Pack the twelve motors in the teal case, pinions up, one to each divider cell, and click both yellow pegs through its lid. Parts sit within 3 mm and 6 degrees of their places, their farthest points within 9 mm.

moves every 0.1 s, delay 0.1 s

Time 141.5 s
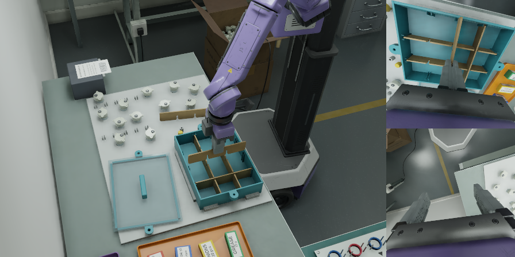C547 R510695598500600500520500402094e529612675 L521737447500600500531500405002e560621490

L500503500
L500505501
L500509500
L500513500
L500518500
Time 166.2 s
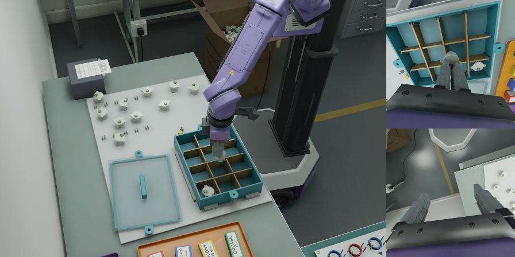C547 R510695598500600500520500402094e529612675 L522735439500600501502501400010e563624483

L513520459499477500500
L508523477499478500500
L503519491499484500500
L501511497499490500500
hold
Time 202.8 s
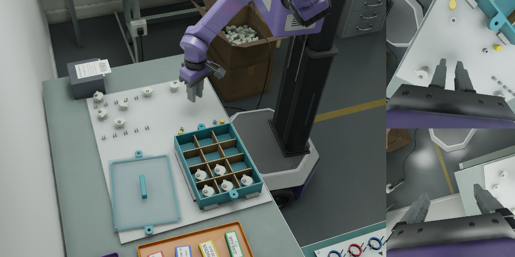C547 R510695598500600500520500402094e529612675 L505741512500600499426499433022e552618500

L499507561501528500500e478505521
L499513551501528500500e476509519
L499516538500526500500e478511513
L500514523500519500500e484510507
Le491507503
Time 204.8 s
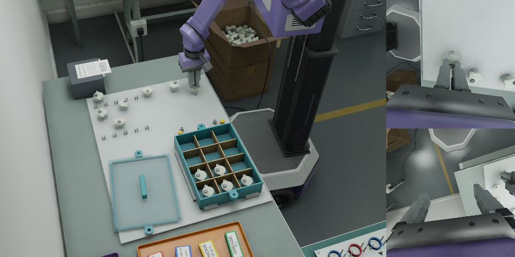C547 R510695598500600500520500402094e529612675 L505751533500600500405500470010e540624508

L500498500500499500500
L500490500500492500500
L501478498500484500500
L504464491500477500500
L508455480500474500500
L513460463500473500500
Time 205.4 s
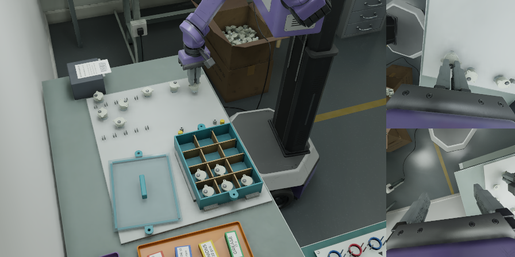C547 R510695598500600500520500402094e529612675 L505744532500600500411500455010e547618507

L519471448500473500500
L523485437500473499500
L524493432500472499500
L525498430500472499500
L525499429499473500500
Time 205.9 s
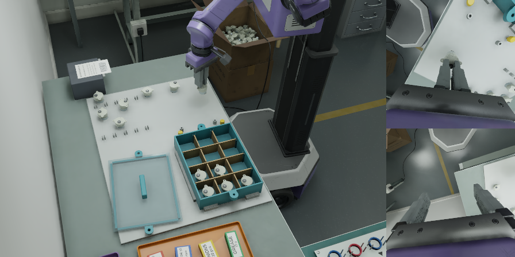C547 R510695598500600500520500402094e529612675 L512735512500600501432500427010e563613497

L526500429499473500500e532502479
L526500428499473500500
L526501428499472499500
L526501427499472499500
L527501427499472499500
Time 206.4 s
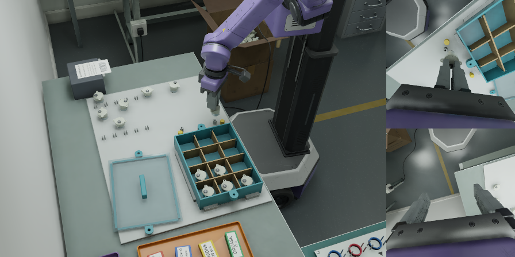C547 R510695598500600500520500402094e529612675 L521735485500600501462501407010e575615490

L527500427499473499500e509503493
L527500427499473500500e498502498
L526501428499473500500e492503498
L524505431499473500500
L521511437499473500500
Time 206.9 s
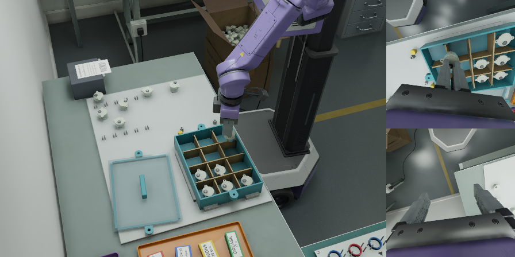C547 R510695598500600500520500402094e529612675 L531735458500600501497501400010e576616487

L516519455499473499500
L510524473499474500500
L505520489499480500500
hold
hold
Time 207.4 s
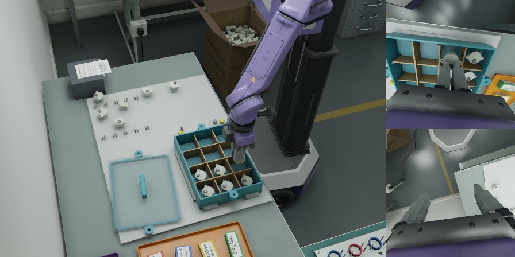C547 R510695598500600500520500402094e529612675 L535742444500600500529500404010e572622482

hold
hold
hold
hold
hold
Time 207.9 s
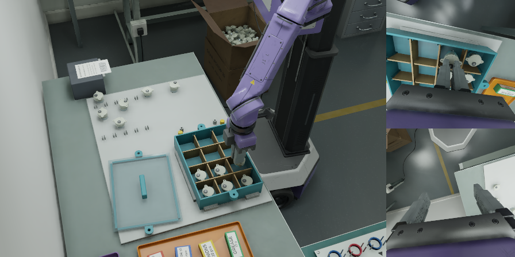C547 R510695598500600500520500402094e529612675 L535743444500600500532500405010e572622482

L500500501
L499500501
hold
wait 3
L501507500
L501514500
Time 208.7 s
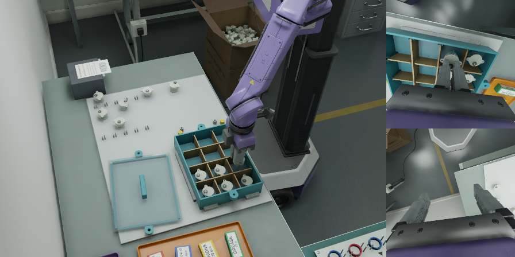C547 R510695598500600500520500402094e529612675 L535743445500600500532500405010e571622482

L501519500
L500518499
L500514500
L500509500
L500505501
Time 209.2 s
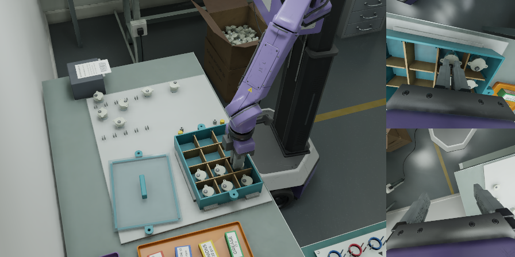C547 R510695598500600500520500402094e529612675 L535749444500600500532500405010e569626480

L500502500500501500512
L500501500
hold
hold
L500498500
L500490500
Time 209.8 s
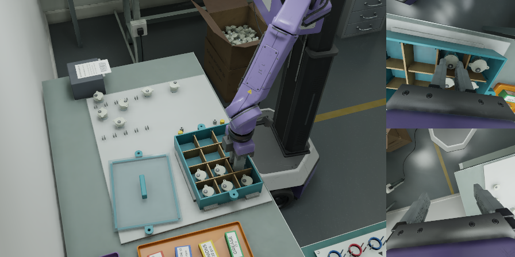C547 R510695598500600500520500402094e529612675 L535750444500600500531500405022e569626479

L497482502
L484476508500502500500
L469477516500504500500
L452482524500506500500
L442490528500506500500
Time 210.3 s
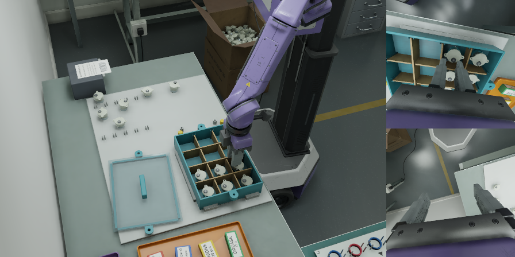C547 R510695598500600500520500402094e529612675 L530743447500600500529500404022e567622484

L436496531500507500500
L434499532500507500500
L433500533501507500500
L433500533501507500500
L433500534501507500500
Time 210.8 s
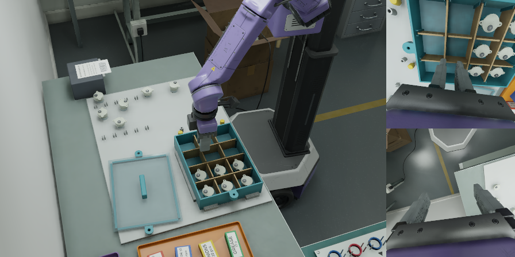C547 R510695598500600500520500402094e529612675 L506742458500600500520500402022e553625489

L433500533500507500500
L433500534500507501500
L433500533500507501500
L433500533500507501500
L433501533500507501500
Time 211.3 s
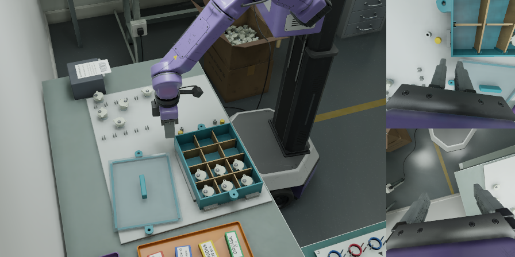C547 R510695598500600500520500402094e529612675 L481741471501600500511500401022e539634497

L433501533500507501500
L434501533500508501500
L435503532500508501500
L439506530500508501500
L452512524500507500500
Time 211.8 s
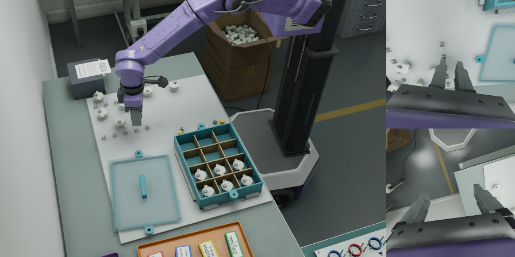C547 R510695598500600500520500402094e529612675 L456742483500600500501500400022e526650505

L467516517501507500500
L482514510
L492509504500503501500
hold
hold
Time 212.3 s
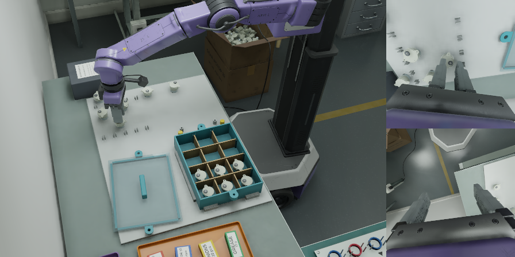C547 R510695598500600500520500402094e529612675 L445746489501600500494500400022e521663508

hold
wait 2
L500499499
L500499499
hold
L500500499
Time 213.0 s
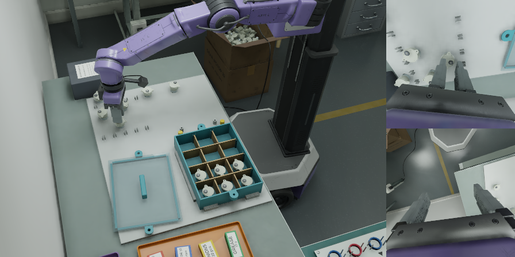C547 R510695598500600500520500402094e529612675 L445746489500600500494500400022e522662508

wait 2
L500500500
hold
L500501500
L500507500
L500512500
L500514501
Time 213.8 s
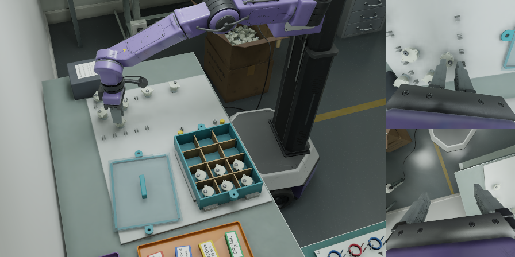C547 R510695598500600500520500402094e529612675 L445748488500600500494500400022e521664508

L499510500
L500506500
L500503500
hold
L500500500500500500478
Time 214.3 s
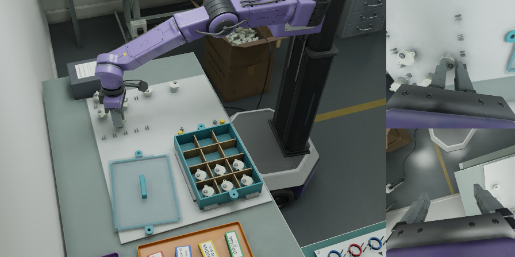C547 R510695598500600500520500402094e529612675 L445751489500600500494500400022e521666508

hold
hold
hold
L500498500500501500500
L500489500500508500500
L501478499500516500500
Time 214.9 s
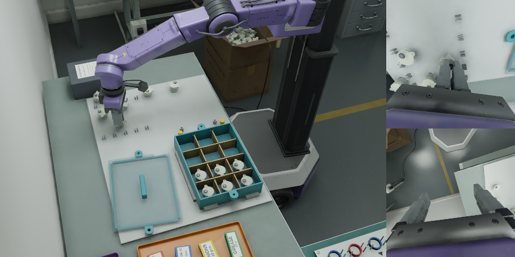C547 R510695598500600500520500402094e529612675 L445750489500600500492500400009e521666508

L508464495500522500500
L518455489500524500500
L532459479500525500500
L546470470500525500500
L556484463500525499500
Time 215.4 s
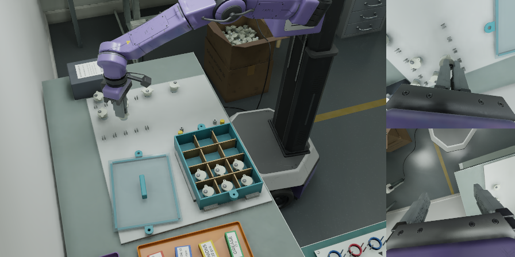C547 R510695598500600500520500402094e529612675 L452737483500600499463499407009e527649503

L561493460500525499500
L563498459500525499500e545469461
L563499460501525499500
L563500460501525499500
L563500460500525499500
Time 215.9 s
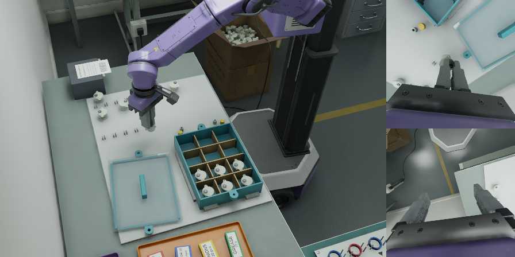C547 R510695598500600500520500402094e529612675 L475735467500600500435500424009e544636489

L563500459500524500500
L562502459500524500500
L558507462500524500500
L551514467500525499500
L536521477500525499500
